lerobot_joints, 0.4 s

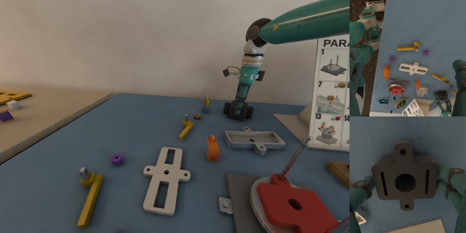R joints 76 51 -65 56 -97 81 -123, 593 -333 42, 0 0 -100, 80 -60 0, 83, tips 0 -53 146, 12 46 147, -12 46 147. L joints 74 96 -55 128 -65 74 45, 344 254 225, 0 -30 -95, 100 -7 3, 126, tips 0 75 145, 12 -74 147, -12 -74 147. Torso joints 476. Base. Head -9 30. Camera 197 -15 252, 85 -14 -51, -16 -99 0
{"right_j1.pos": 75.6, "right_j2.pos": 50.7, "right_j3.pos": -65.2, "right_j4.pos": 55.6, "right_j5.pos": -96.6, "right_j6.pos": 81.3, "right_j7.pos": -123.1, "right_grip.pos": 65, "right_thumb_x.pos": 0.0, "right_thumb_y.pos": -53.4, "right_thumb_z.pos": 145.7, "right_index_x.pos": 11.5, "right_index_y.pos": 46.3, "right_index_z.pos": 146.7, "right_middle_x.pos": -11.5, "right_middle_y.pos": 46.2, "right_middle_z.pos": 146.6, "left_j1.pos": 74.5, "left_j2.pos": 96.2, "left_j3.pos": -54.8, "left_j4.pos": 127.6, "left_j5.pos": -65.4, "left_j6.pos": 74.2, "left_j7.pos": 45.1, "left_grip.pos": 100, "left_thumb_x.pos": 0.0, "left_thumb_y.pos": 75.1, "left_thumb_z.pos": 145.4, "left_index_x.pos": 11.5, "left_index_y.pos": -74.1, "left_index_z.pos": 146.5, "left_middle_x.pos": -11.5, "left_middle_y.pos": -74.1, "left_middle_z.pos": 146.5, "t1.pos": 475.6, "forward.pos": 0.0, "left.pos": 0.0, "turn_left.pos": 0.0, "pan.pos": -9.3, "tilt.pos": 30.5}

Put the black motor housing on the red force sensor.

{"right_j1.pos": 75.7, "right_j2.pos": 50.9, "right_j3.pos": -65.2, "right_j4.pos": 56.0, "right_j5.pos": -96.5, "right_j6.pos": 81.5, "right_j7.pos": -122.9, "right_grip.pos": 50, "right_thumb_x.pos": 0.0, "right_thumb_y.pos": -34.2, "right_thumb_z.pos": 145.4, "right_index_x.pos": 11.5, "right_index_y.pos": 29.9, "right_index_z.pos": 145.7, "right_middle_x.pos": -11.5, "right_middle_y.pos": 29.6, "right_middle_z.pos": 145.6, "left_j1.pos": 74.5, "left_j2.pos": 96.3, "left_j3.pos": -54.8, "left_j4.pos": 127.6, "left_j5.pos": -65.4, "left_j6.pos": 74.1, "left_j7.pos": 45.1, "left_grip.pos": 100, "left_thumb_x.pos": 0.0, "left_thumb_y.pos": 75.1, "left_thumb_z.pos": 145.4, "left_index_x.pos": 11.5, "left_index_y.pos": -74.1, "left_index_z.pos": 146.5, "left_middle_x.pos": -11.5, "left_middle_y.pos": -74.1, "left_middle_z.pos": 146.5, "t1.pos": 475.6, "forward.pos": -0.1, "left.pos": 0.0, "turn_left.pos": 0.0, "pan.pos": -9.2, "tilt.pos": 30.5}
